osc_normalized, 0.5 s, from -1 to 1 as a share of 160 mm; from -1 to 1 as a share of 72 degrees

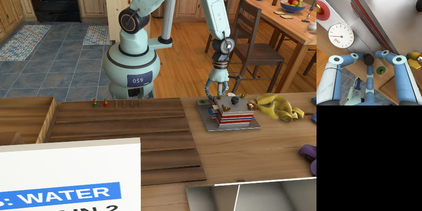R 374 280 51, 24 -7 -97, 7 -99 9, 35, tips 0 -26 145, 24 11 147, -20 14 145. Base. Camera 1040 -329 681, -70 32 -63, 38 92 5

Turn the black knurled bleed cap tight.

[-0.016, 0.001, 0.010, -0.100, 0.023, 0.388, 0.41, 0.000, 0.018, 0.003, -0.011, 0.006, 0.001, 0.003, -0.006, 0.005, 0.000, 0.000, 0.000]
